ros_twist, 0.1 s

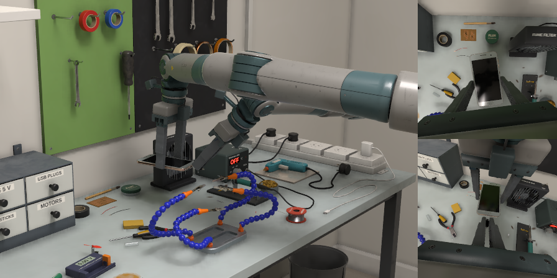R 743 232 145, 66 11 -74, 17 -99 1, 10. L 838 248 140, 9 2 -100, 17 -98 0, 77. Camera -404 1572 689, 62 -74 -26, -77 -64 1

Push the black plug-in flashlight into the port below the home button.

right_twist: {linear: {x: 0.000, y: 0.000, z: 0.000}, angular: {x: 0.00, y: 0.00, z: 0.00}}
right_gripper: {position: 0.000}
left_twist: {linear: {x: 0.000, y: 0.000, z: 0.000}, angular: {x: 0.00, y: 0.00, z: 0.00}}
left_gripper: {position: 0.067}
